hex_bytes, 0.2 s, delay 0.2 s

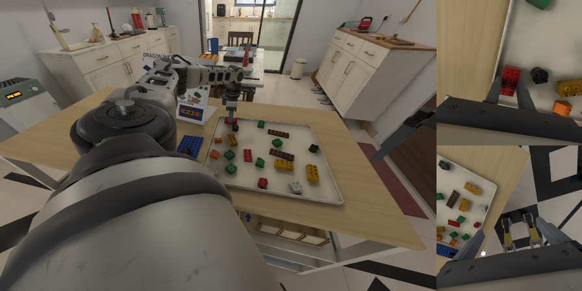R 306 185 113, 0 100 0, 47 0 -88, 110. L 64 415 620, 0 100 0, -14 0 -99, 31. Base. Head 62 44. Camera 447, 0 70 71, 100 0 0

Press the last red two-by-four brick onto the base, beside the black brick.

8008008008008008000006449B578F8057FF43CFFE800800800800800
